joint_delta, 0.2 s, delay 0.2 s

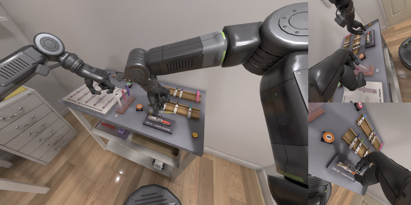R joints 128 15 -112 100 103 -96 102, 432 -77 103, -40 -12 -91, 79 -54 -28, 11, tips 15 34 124, 23 60 126, 6 60 125, -10 41 63, -21 39 57. L joints 99 42 -75 80 121 -82 -53, 523 155 139, 0 -6 -100, 6 100 -6, 13, tips 17 -27 106, 18 -67 107, 7 -43 74, -9 -40 66, -21 -39 59. Torso joints 209. Base. Head -8 38. Camera 142 -11 447, 70 -11 -71, -14 -99 2

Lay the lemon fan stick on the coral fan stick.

R492485497491497500514497t500502499i500499500m500499499r500500500l500500500 L500500500500500500500501t500500500i499500500m500500500r500500500l500500500 E500500
